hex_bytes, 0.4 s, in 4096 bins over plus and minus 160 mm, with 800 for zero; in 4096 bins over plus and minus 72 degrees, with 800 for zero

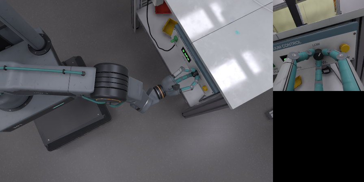R 249 869 240, 89 0 47, 33 70 -63, 22, tips 0 -20 146, 16 9 146, -15 9 146. Camera 1643, 1 98 19, 100 -1 0

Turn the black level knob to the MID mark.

8097F97FC8037FFC0FF3E8008487D17B37CD7B38417CC7B3
